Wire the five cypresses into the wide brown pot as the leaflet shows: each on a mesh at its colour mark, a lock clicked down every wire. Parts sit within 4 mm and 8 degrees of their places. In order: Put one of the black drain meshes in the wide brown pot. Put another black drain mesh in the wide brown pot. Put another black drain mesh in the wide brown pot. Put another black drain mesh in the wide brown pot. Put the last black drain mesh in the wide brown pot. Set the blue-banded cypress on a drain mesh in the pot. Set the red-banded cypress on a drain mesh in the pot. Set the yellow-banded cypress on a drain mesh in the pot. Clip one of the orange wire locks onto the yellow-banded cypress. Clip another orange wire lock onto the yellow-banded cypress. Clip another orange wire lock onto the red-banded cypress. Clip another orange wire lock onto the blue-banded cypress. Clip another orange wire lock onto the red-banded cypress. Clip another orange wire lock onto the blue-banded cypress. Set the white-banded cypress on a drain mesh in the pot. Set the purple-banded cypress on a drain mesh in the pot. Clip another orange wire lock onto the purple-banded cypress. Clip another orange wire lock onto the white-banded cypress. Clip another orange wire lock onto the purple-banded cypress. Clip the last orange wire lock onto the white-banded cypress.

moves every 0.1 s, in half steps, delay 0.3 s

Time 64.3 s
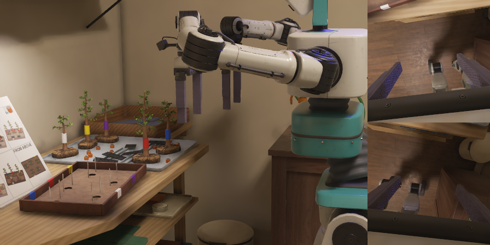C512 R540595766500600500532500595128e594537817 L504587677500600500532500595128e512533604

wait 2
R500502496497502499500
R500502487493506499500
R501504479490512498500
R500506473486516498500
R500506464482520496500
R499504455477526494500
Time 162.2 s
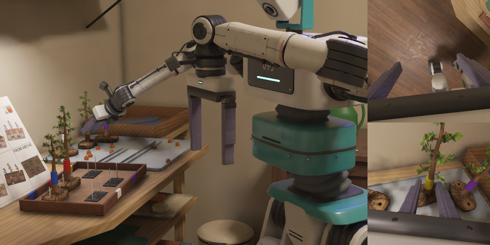C512 R406626817439557555567500574033e513550770 L515587570500600500454500589128e573533524

R497502504
hold
hold
R500500500500500500477
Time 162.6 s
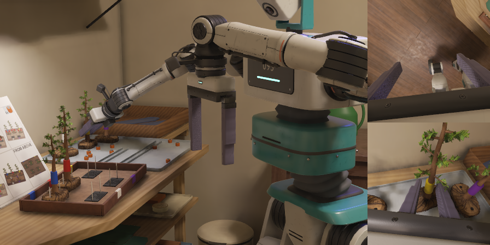C512 R404628820439557555567500574033e510554768 L515587570500600500454500589128e573533524

hold
hold
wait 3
R500500500
hold
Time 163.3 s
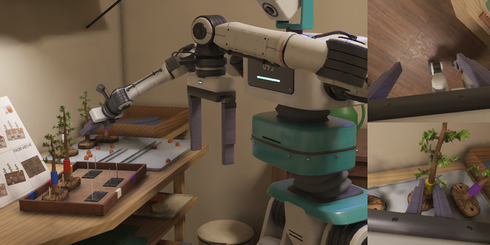C512 R404628820439557555567500574015e509554768 L515587570500600500454500589128e573533524

R500500500500500500495
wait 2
R501474497
R503448489
R510434463
R515436434
R518448412
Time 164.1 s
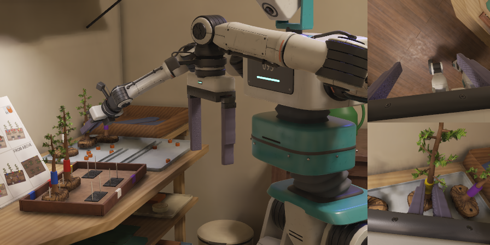C512 R404624819439557555567500574015e510553769 L515587570500600500454500589128e573534524

R521464401
R523474396500502500500
R523478396
R521478397
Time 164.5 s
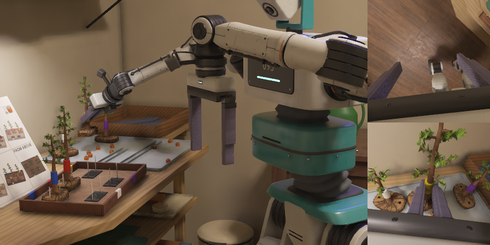C512 R408612803439557555567500574015e517545772 L515587570500600500454500589128e573533524

R523480396
R523480396
R522480394
R522480394
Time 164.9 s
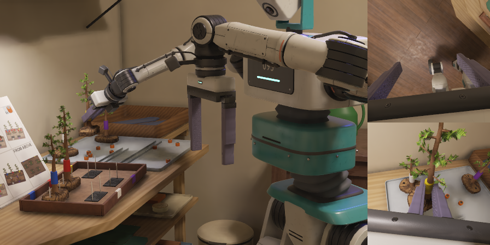C512 R413607781440557555568500574015e519544773 L515587570500600500454500589128e573533524

R522480394
R522480394
R522480394
R521478397500502500500
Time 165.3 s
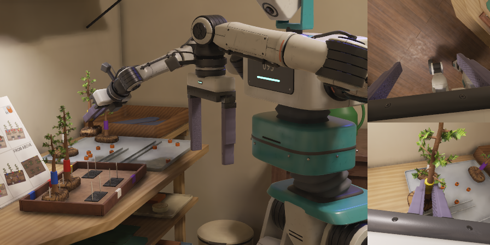C512 R418602758440557555568500574015e514547771 L515587570500600500454500589128e573533524

R521480397e435538448
R516484400
R510490411
R498508449
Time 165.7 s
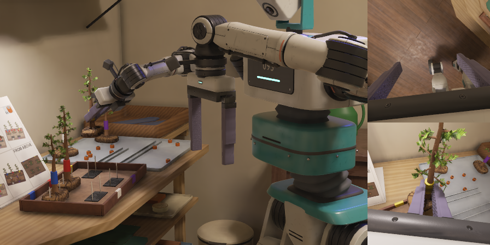C512 R423597734440557556568500573015e502556764 L515587570500600500454500589128e573533524

R487520484
R490516498
hold
R500500500
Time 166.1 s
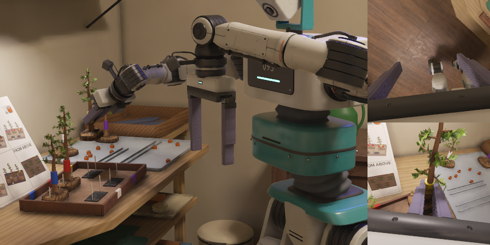C512 R424597719440557556568500573015e491563752 L515587570500600500454500589128e573534524

hold
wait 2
R500510500
R500522500
R500538500499500498500
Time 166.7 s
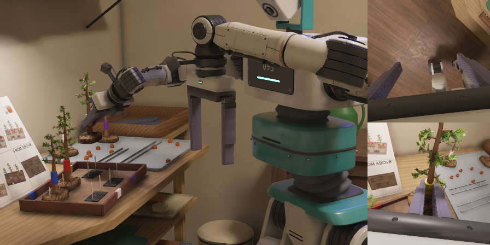C512 R423599719440557556568500573015e491564751 L515587570500600500454500589128e573534524

R500548500
R500548500499502498500
R500542500
R502534499
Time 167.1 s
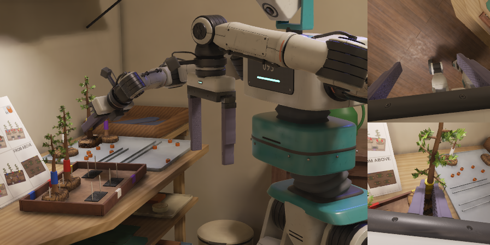C512 R423603719440558556568500573015e491565751 L515587570500600500454500589128e573534524

R502530499
R500534500
R500538500
R500540500e498504496
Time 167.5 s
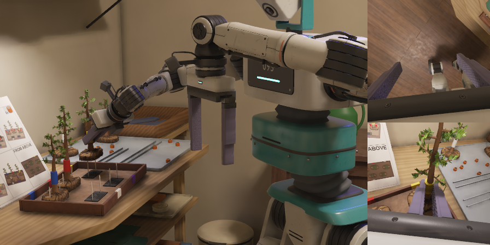C512 R423613719441558556569500572015e491568751 L515587570500600500454500589128e573534524

R500538500e498504496
R500526500
R502514499
R500504500
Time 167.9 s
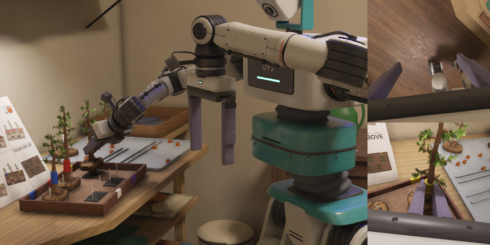C512 R423621719441558556569499572015e491570750 L515587570500600500454500589128e573534524

R500502500
hold
hold
R500500500500500500510
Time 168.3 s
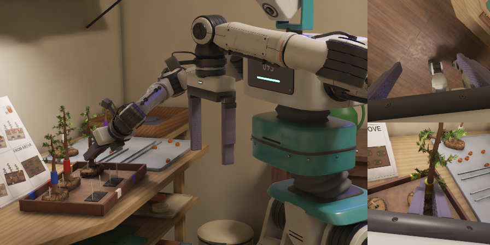C512 R423625719441558556569500572015e491571749 L515587570500600500454500589128e573534524

hold
hold
hold
hold
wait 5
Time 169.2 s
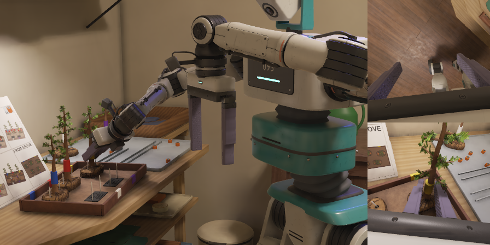C512 R423625719441558556569500572025e491571749 L515587570500600500454500589128e573534524

R512490489
R529480478
R551474476
R568472483
R569478498e506486511
R562488506502500499500e497458513
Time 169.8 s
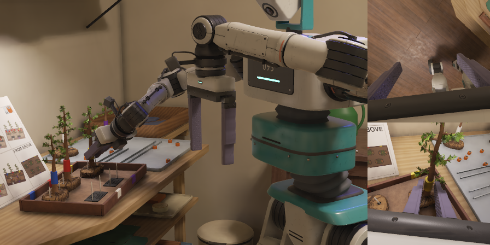C512 R427623717441558556569500572025e491571749 L515587570500600500454500589128e573534524

R552494509e490444507
R539496509e492456502
R524498508e496474502
Re498488501
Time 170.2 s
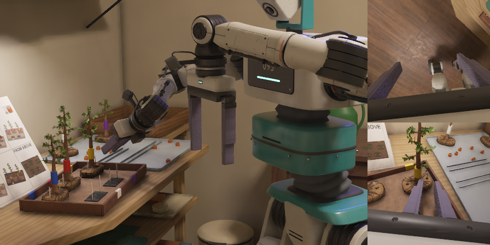C512 R441618715441558556568500573025e491567751 L515587570500600500454500589128e573533524

hold
hold
B500500498
B500500487
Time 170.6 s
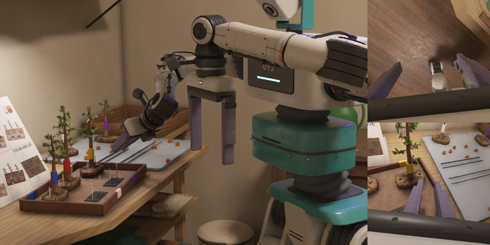C512 R447618717441558556569499573025e490560752 L515587570500600500454500589128e573534524

B500500470
R501500502 L499500503 B500500458
R502500504 B500500458
R501500502 B500500471
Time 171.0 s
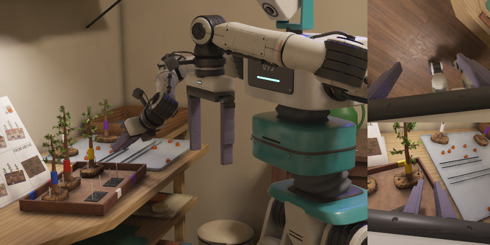C512 R448618719442558557570499572025e492560753 L514587571500600500456500590128e571534525

B500500489
R498500496 L501500497
hold
hold
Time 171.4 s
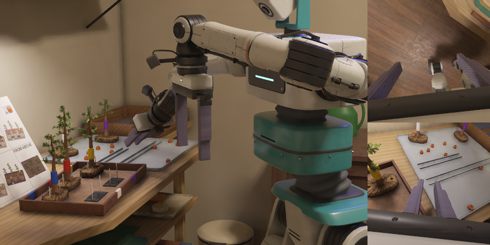C512 R456618735449558563578499563025e504560764 L505587581500600500466500594128e556534527

hold
R488492524500498500500
R475484551500492500500
R464480575497484499500
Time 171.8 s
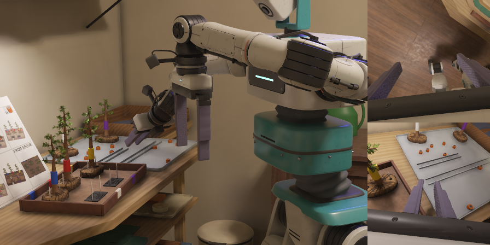C512 R456618734449558563578499563025e504560763 L505587580500600500466500594128e556534527

R459480586496476497500
R456480590496472497500
R454484589496470497500
R452488590496470497500
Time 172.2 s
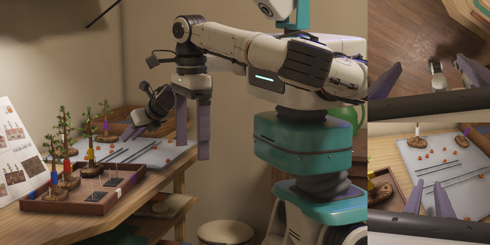C512 R451615744446559560574499568025e514556772 L505587580500600500466500594128e556534527

R455494591498470496500e584484519
R456500593498470496500e566488511
R455504591496470497500
R456508590496470497500
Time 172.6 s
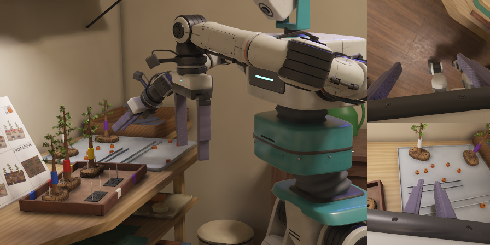C512 R441612765436562545557499582025e538548782 L505587580500600500466500594128e556534527

R457512587498470496500
R462514574498474496500
R467516558498480496500
R470518551499484498500
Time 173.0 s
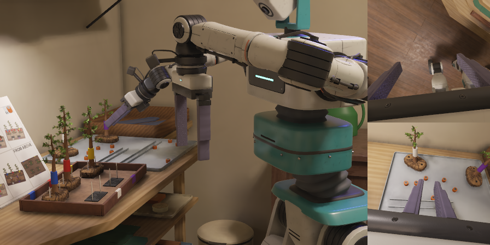C512 R431612785429565529537500593025e548545783 L505587580500600500466500594128e556534527

R465528550499486498500
R458544549499488498500
R463548533502492499500
R474540516503496501500
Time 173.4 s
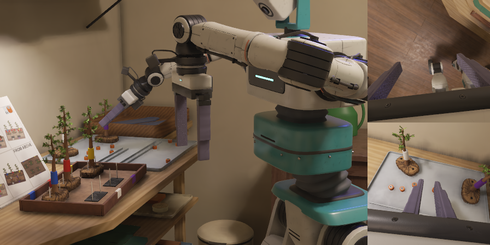C512 R424616799427567516521500598025e543544782 L505587580500600500466500594128e556534527

R488526504
hold
hold
hold
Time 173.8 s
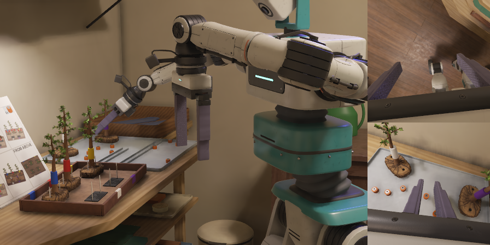C512 R416625807426567511515500599025e532550780 L505587580500600500466500594128e556534527

R502510499500496500500
R502520499500494500500
R501530497500492500500
R501540497500490500500
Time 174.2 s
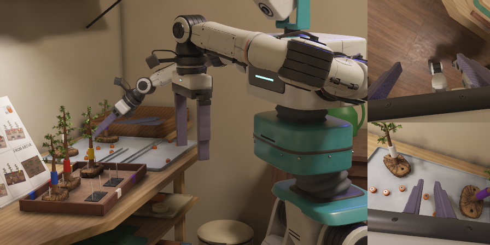C512 R415626807426567511515500599025e531550780 L505587580500600500466500594128e556533527

R500540500
R498534501
R500524500
R501514502
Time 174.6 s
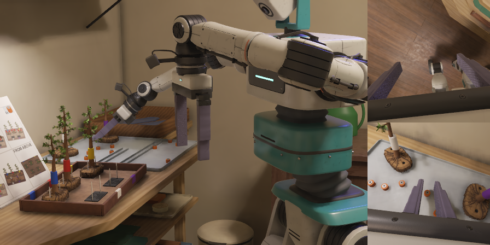C512 R416633807426567507509500600025e528552779 L505587580500600500466500594128e556534527

hold
hold
hold
R500500500500500500476
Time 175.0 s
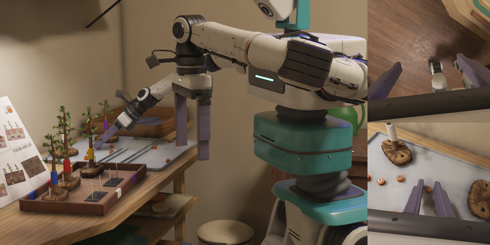C512 R416638807426567506508500600025e525554777 L505587580500600500466500594128e556533527

hold
hold
hold
hold
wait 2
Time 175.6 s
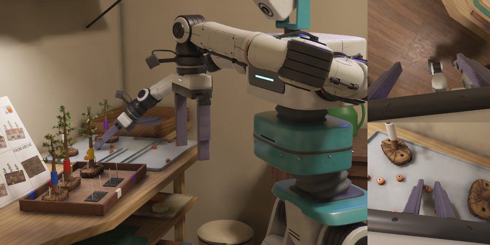C512 R416638807426567506508500600016e525554777 L505587580500600500466500594128e556534527

hold
R504476495
R510452488500498500500
R517442464500488500500
R521448433500476500500e555482519
R519462416500468500500e546492515
